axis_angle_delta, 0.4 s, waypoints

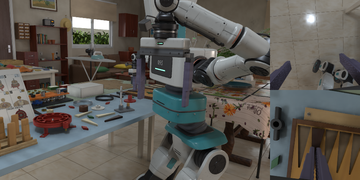R -51 -799 44, 0 0 -100, -86 -51 0, 5. L 360 420 271, 0 0 -100, 56 -83 0, 128. Base. Camera 680 1008 427, -37 -91 -20, -93 37 3

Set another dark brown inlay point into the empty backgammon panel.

right position: 0.0 -0.1 -1.9; gripper: 0.7
base: 0.0 0.0 0.0
